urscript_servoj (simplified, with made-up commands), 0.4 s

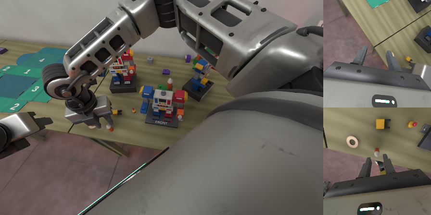R joints 99 7 -112 99 -84 69 106, 365 28 71, -1 0 -100, -29 -96 0, 33. L joints 112 53 -121 140 -132 71 96, 413 180 154, 62 -1 -78, -2 -100 0, 54. Torso joints 373. Base. Head -36 57. Camera 97 -41 452, 44 -32 -84, -59 -81 0
right: servoj([1.7208, 0.1244, -1.9472, 1.7357, -1.4636, 1.1958, 1.8537])
right: rq_move(178)
left: servoj([1.9628, 0.9282, -2.1200, 2.4415, -2.3041, 1.2363, 1.6744])
left: rq_move(129)
set_torso([0.373])
set_base([0.000, 0.000, 0.0000])
set_head([-0.6285, 0.9961])

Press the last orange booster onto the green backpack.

right: servoj([1.7143, 0.1242, -1.9532, 1.7341, -1.4825, 1.1830, 1.8464])
left: servoj([1.9625, 0.9289, -2.1202, 2.4415, -2.3045, 1.2354, 1.6741])
